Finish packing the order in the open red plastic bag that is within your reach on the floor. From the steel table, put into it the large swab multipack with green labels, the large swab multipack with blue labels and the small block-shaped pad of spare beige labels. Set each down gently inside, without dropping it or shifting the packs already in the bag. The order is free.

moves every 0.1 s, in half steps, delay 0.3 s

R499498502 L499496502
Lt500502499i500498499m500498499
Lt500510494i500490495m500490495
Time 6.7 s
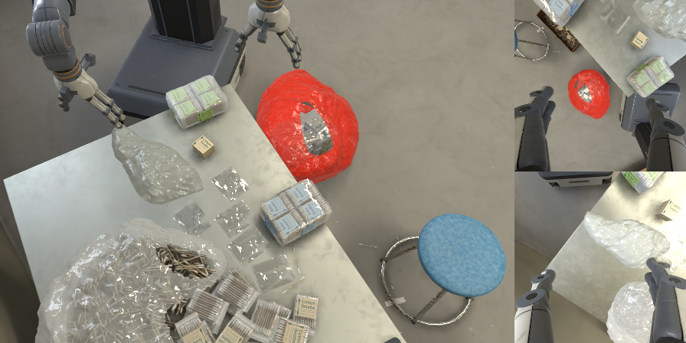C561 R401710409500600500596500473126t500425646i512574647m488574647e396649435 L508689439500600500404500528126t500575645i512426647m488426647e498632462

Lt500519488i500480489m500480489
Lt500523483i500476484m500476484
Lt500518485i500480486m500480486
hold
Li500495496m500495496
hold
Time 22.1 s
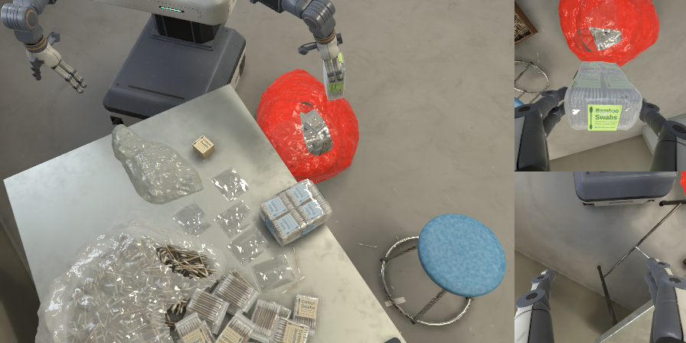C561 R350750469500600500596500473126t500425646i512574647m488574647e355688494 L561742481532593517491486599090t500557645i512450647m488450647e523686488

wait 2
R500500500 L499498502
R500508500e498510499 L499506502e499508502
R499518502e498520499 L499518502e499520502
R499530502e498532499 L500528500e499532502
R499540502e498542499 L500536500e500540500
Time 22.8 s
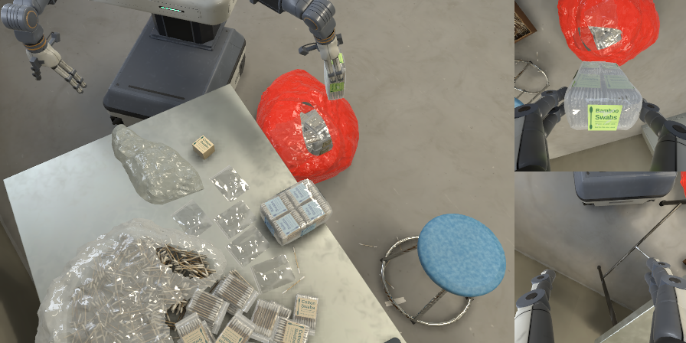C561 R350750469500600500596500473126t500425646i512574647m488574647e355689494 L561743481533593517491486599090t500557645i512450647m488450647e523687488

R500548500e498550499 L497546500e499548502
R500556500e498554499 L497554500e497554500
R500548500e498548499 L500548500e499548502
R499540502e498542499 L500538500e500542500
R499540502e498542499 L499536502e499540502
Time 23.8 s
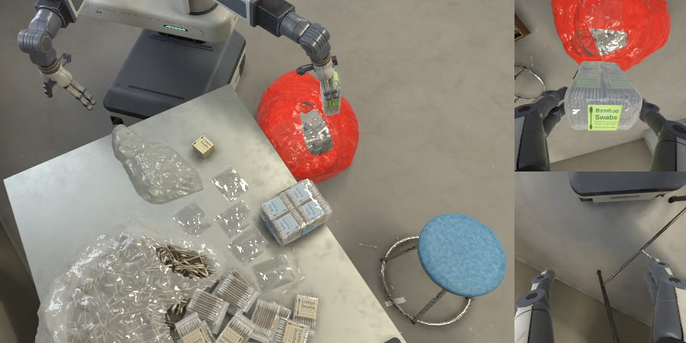C561 R350772469500600500596500473126t500425646i512574647m488574647e355709495 L561765481533593517491486599090t500557645i512450647m488450647e523708488

R499546502e498548499 L499546502e499548502
R500544500e498546499 L500544500e500546500
R500542500e498544499 L500540500e499544502
R500542500e498544499 L500540500e499542502
R499540502e498542499 L499538502e499540502
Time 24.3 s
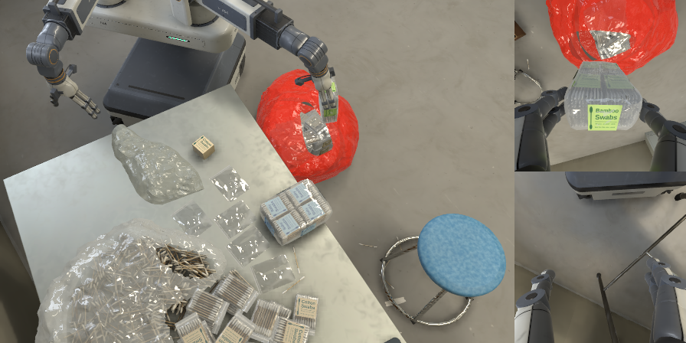C561 R350784469500600500596500473126t500425646i512574647m488574647e355721495 L561777481533593517491486599090t500557645i512450647m488450647e523720488

R500538500e498540499 L499536502e499538502
R500536500e498538499 L500534500e499538502
R500538500e500540500 L498536499e500540500
R499536502e500540500 L498534499e499538502
R499528502e500534500 L499526502e499532502
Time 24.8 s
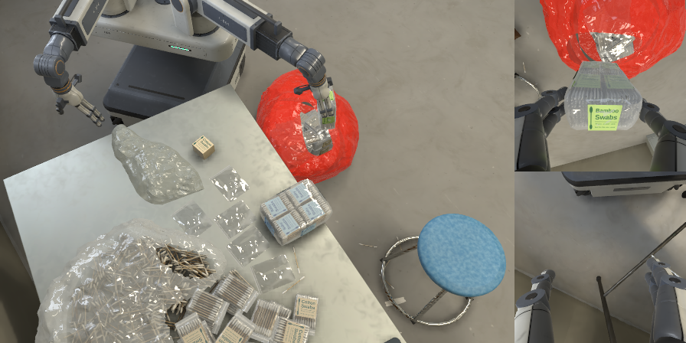C561 R350795469500600500596500473126t500425646i512574647m488574647e355732494 L561788481533593517491486599090t500557645i512450647m488450647e523731488

R500516500 L499514502
R500506500
L500498500
hold
hold
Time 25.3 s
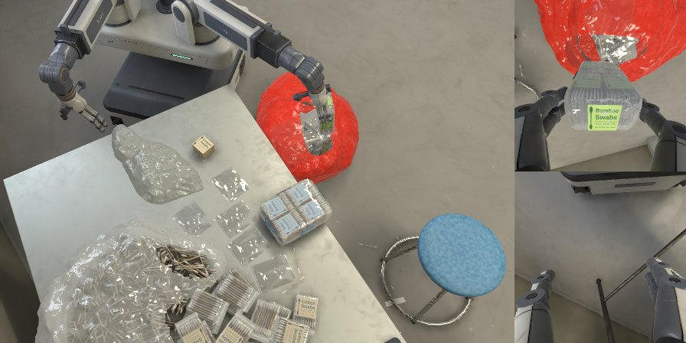C561 R350802469500600500596500473126t500425646i512574647m488574647e355741494 L561795481533593517491486599090t500557645i512450647m488450647e523739488

hold
L500500500498500503500
L500502500492500507500
L500506500486500515500
L500514503485500519500
L500530503487500517500
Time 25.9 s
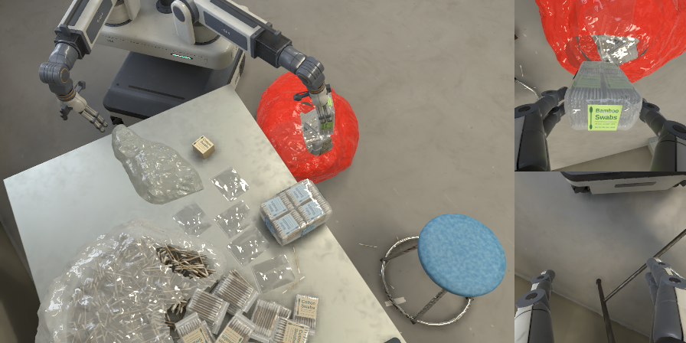C561 R350803469500600500596500473126t500425646i512574647m488574647e355741494 L561796481531594516491487599090t500557645i512450647m488450647e524739488

L500544500490500513500
L500556500
L499564502498500503500
L499568502
L500566500500502500500
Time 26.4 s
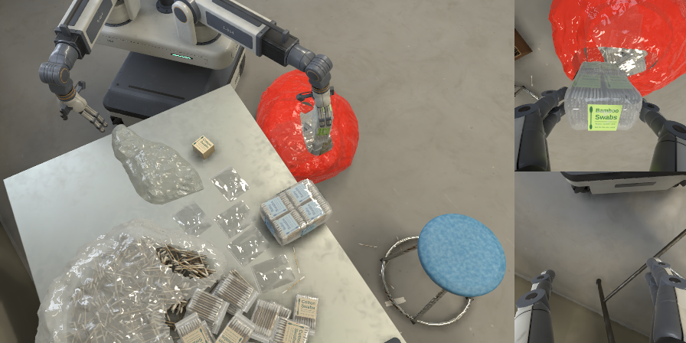C561 R350803469500600500596500473126t500425646i512574647m488574647e355741494 L561803480519598505493496600090t500557645i512450647m488450647e530743493

L500554500501508498500
L498540499500516497500
L498524499498526499500
L497512498498532499500
L498504499500536497500
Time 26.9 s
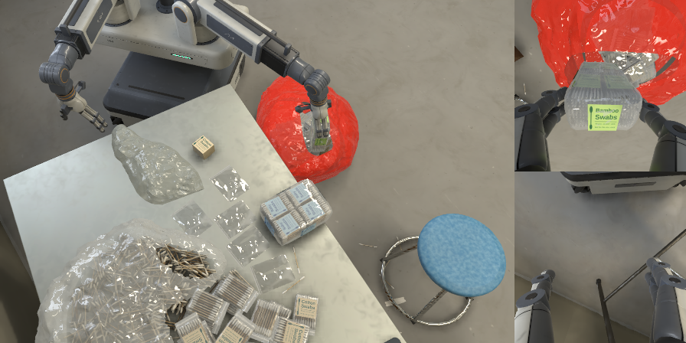C561 R350803469500600500596500473126t500425646i512574647m488574647e355741494 L561820480518598505496496600090t500557645i512450647m488450647e531756493

L498500499500538497500
L498500499500538497500
L498500499500538497500
L497502500500538497500
L497502500498538496500
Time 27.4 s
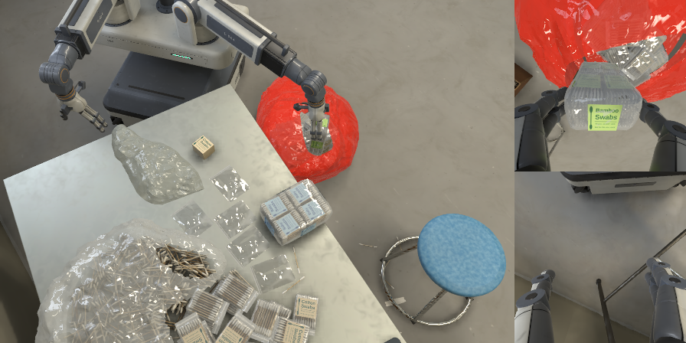C561 R350803469500600500596500473126t500425646i512574647m488574647e355741494 L561824480521598498526496596090t500557645i512450647m488450647e529760496

L498500503495536496500
L498500506495536494500
L498500506495538494500
L498500506493538492500
L498498506492536494500
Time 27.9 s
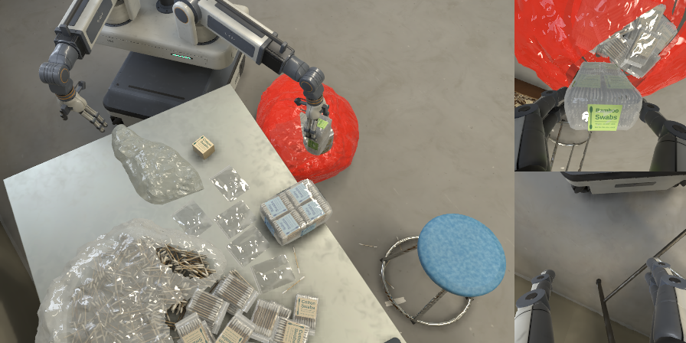C561 R350803469500600500596500473126t500425646i512574647m488574647e355741494 L560825480522597489556497583090t500557645i512450647m488450647e527761500

L497500508492536494500
L500506507492532491500
L499514504490528490500
L499526502487520490500
L500534497484512491500
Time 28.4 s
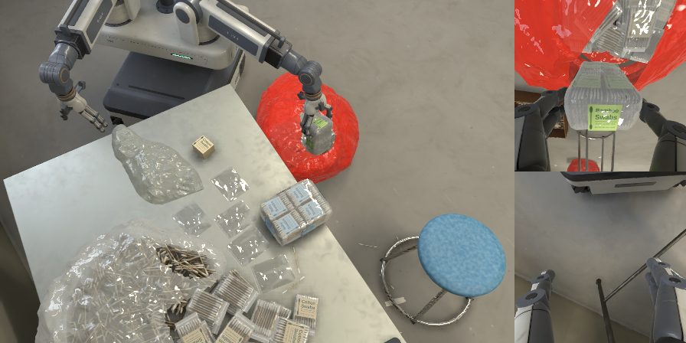C561 R350803469500600500596500473126t500425646i512574647m488574647e355741494 L560826481522595476580497560090t500557645i512450647m488450647e526762508

L500530497486504492500
L501520498490500493500
L500510500
hold
hold
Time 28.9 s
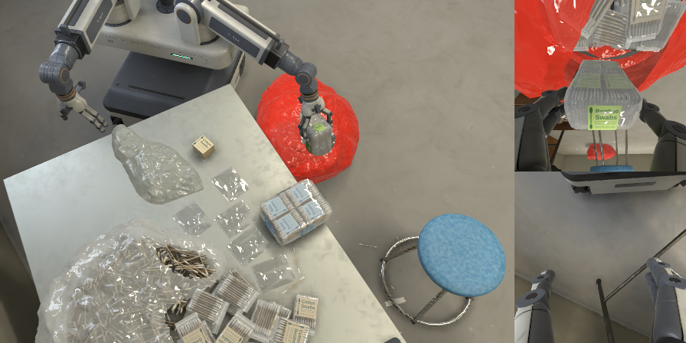C561 R350803469500600500596500473126t500425646i512574647m488574647e355741494 L560833480526589463587496550090t500557645i512450647m488451647e524770514

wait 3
L498496499
hold
hold
L500496500
hold
L500498500
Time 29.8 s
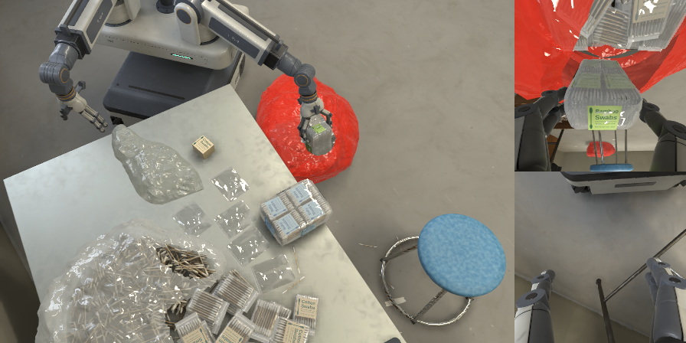C561 R350803469500600500596500473126t500425646i512574647m488574647e355741494 L560834480527589462586495550090t500557645i512450647m488451647e523772515

L501504498
L502514497
L503528492502500501500
L506542489505500504500
L507550488506500505500
L506554489508500503500t500490501m500509499
L506552489511500506500
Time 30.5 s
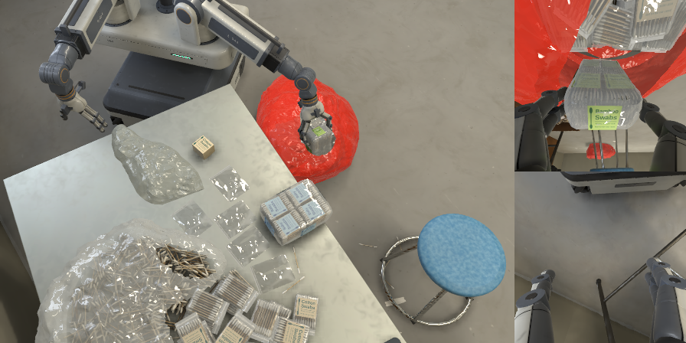C561 R350803469500600500596500473126t500425646i512574647m488574647e355741494 L561839479526589463586496550090t500557645i512450647m488451647e524775514

L506550489514500508500
L507546490514500508500
L505540494514500508500t500491501m500509500
L501532496511500506500t500492501
L501524496508500503500i500506500m500508500
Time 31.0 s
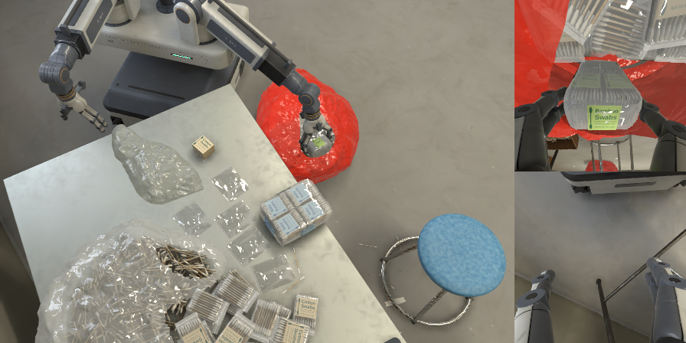C561 R350803469500600500596500473126t500425646i512574647m488574647e355741494 L562853476521594472587496550090t500557645i512450647m488450646e530785506

L501520498505500504500
L501516498503500502500
L500512500
L499510502502500501500
hold
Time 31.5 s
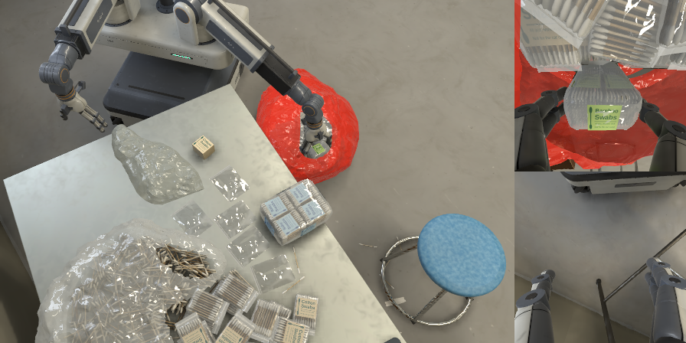C561 R350803469500600500596500473126t500425646i512574647m488574647e355741494 L563861475516596479587496549090t500557645i512450647m488450646e534791501

Lt500493501
Li500506500
hold
L499504502i500505500m500507500
Lt500499503i500498502m500500502
Lt500509503i500485502m500485502
Lt500517500i500481501m500480501
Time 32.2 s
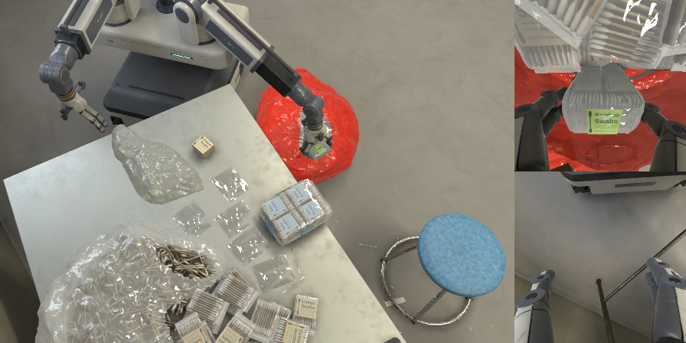C561 R350803469500600500596500473126t500425646i512574647m488574647e355741494 L563862475516597479587496549091t500558645i512450646m488450646e535793500

Li500483499m500483499
Lt500510498i500488498m500487498
Lt500506498i500493498
hold
hold
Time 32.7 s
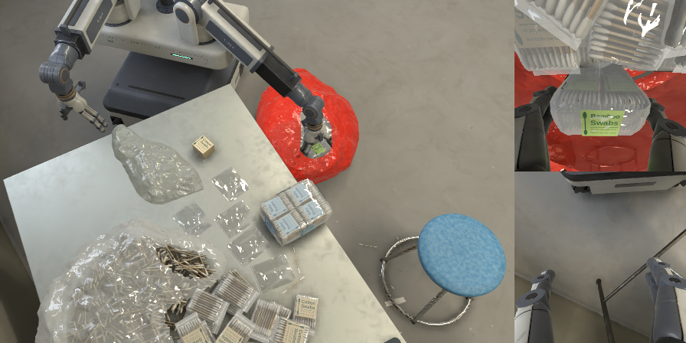C561 R350803469500600500596500473126t500425646i512574647m488574647e355741494 L563863475516597480587496549126t500574646i512430647m488431647e535793500

Lt500499500
hold
Lt500498501m500501500
hold
L500492500
L500484500t500498501
L500472500
L500462500t500498501i500501501
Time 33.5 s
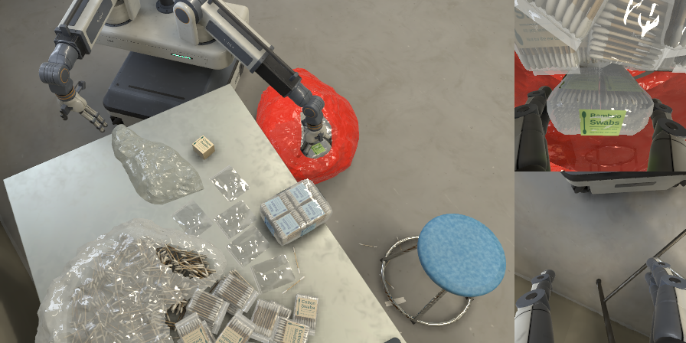C561 R350803469500600500596500473126t500425646i512574647m488574647e355741494 L563863475516597480587496549126t500578644i512424645m488425646e535793500

L502454501t500499500i500501500m500500499
L502448501t500495501i500505501m500504500
L500446500t500488500i500513500m500512500
L500444500500498500500t500488500i500513500m500514500
L498444499500492500500t500490500i500512500m500513500
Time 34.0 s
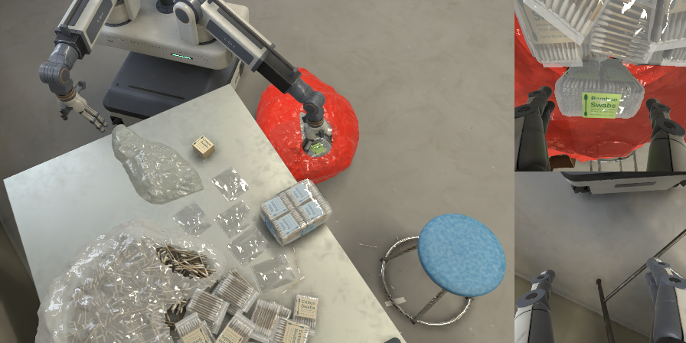C561 R350803469500600500596500473126t500425646i512574647m488574647e355741494 L563856475516597480587496549126t500576645i512424646m488425646e535787500

L497444500500486500500t500493500i500512500m500512500
L498444499500480500500t500494500i500512500m500513500
L498442499500476500500t500495500i500512500m500512500
L498438499500472500500t500494500i500505500m500506500
L500434500500468500500t500493499i500505500m500504500
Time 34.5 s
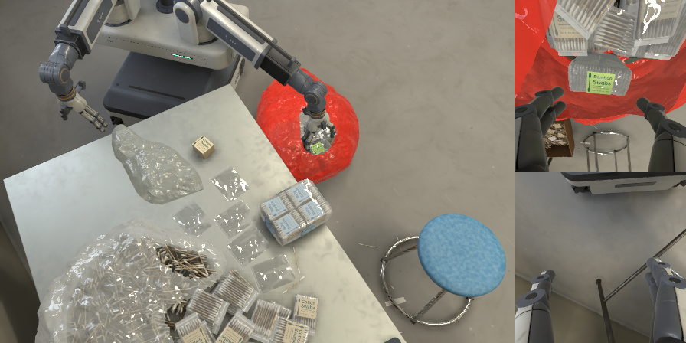C561 R350803469500600500596500473126t500425646i512574647m488574647e355741494 L563842475517597480584496554101t500561646i512442647m488443646e533776500

L500438500500468500500t500491499
L500444500501472498500t500497500i500506500m500506500
L500456500500480500500t500485500i500515499m500515499
L500470500500486500500t500497500i500499500m500499500
L500486500i500496500
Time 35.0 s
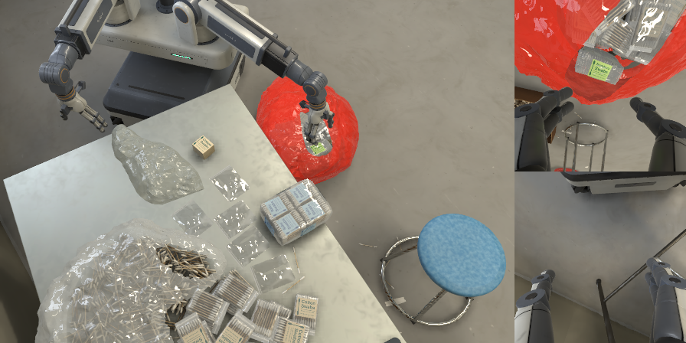C561 R350803469500600500596500473126t500425646i512574647m488574647e355741494 L563827475521597485568496573080t500551645i512454647m488454646e530763499

hold
L500498500
Lm500499500
L500496500
L499484502500496500500
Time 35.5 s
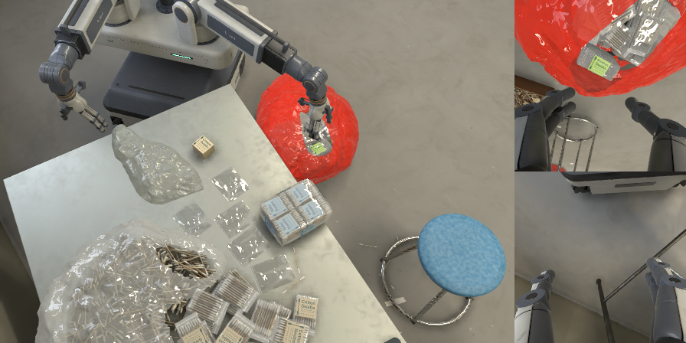C561 R350803469500600500596500473126t500425646i512574647m488574647e355741494 L563821475523597488559496580072t500545645i512456647m488456646e529758497

L495468504500490503500
L489440504502482504500
L484416505502474507500
L478400503504470508500
L472392497503466510500
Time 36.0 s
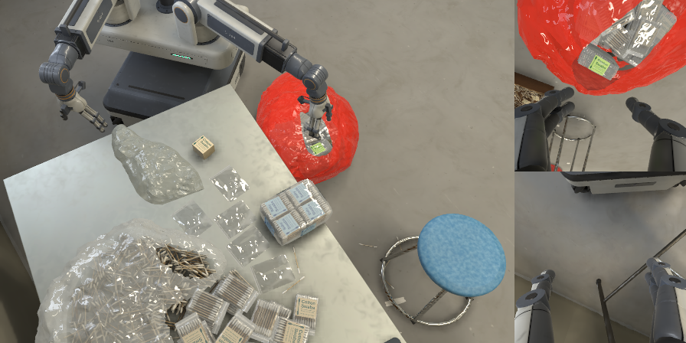C561 R350803469500600500596500473126t500425646i512574647m488574647e355741494 L562817476522597489556496583074t500546645i512455646m488455646e529756497

L466390489503464510500
L461392482503464510500
L454396475503464510500
L449400468501464511500
L443408459500466510500
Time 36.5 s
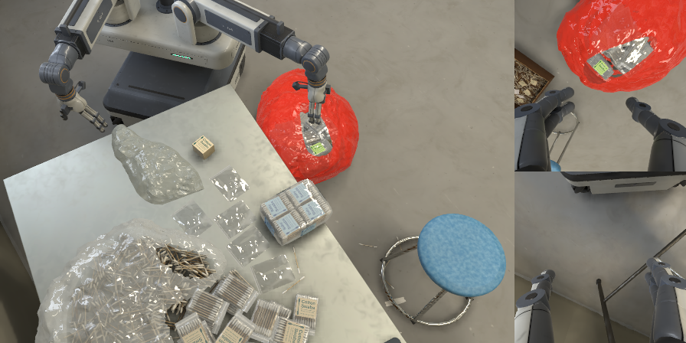C561 R350803469500600500596500473126t500425646i512574647m488574647e355741494 L555791475517599497530497595074t500546645i512455646m488455646e526735493

L438414453500466510500
L433422449498466509500
L430428447497466510500
L424434444497466510500
L422440440496468509500
